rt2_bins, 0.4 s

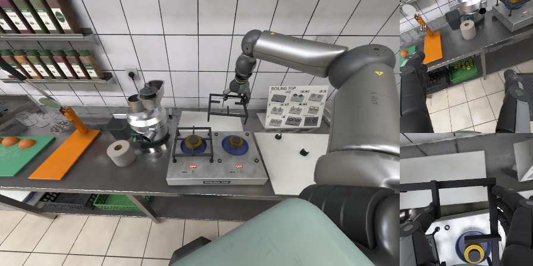R 648 -478 1082, 35 -23 -91, -49 -87 3, 94, tips 0 -55 146, 23 50 146, 0 57 146, -23 55 147. L 276 474 1162, 73 -46 -51, -65 -70 -30, 126, tips 0 76 145, 23 -74 147, 0 -74 147, -23 -74 147. Base. Head -24 45. Camera 126 -36 1473, 65 -28 -71, -40 -92 0

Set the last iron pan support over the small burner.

0 129 129 127 128 128 128 94 128 128 128 128 128 128 128 128 128 128 128 128 130 129 127 128 128 128 0 128 128 128 128 128 128 128 128 128 128 128 128 116 124 118 128 128
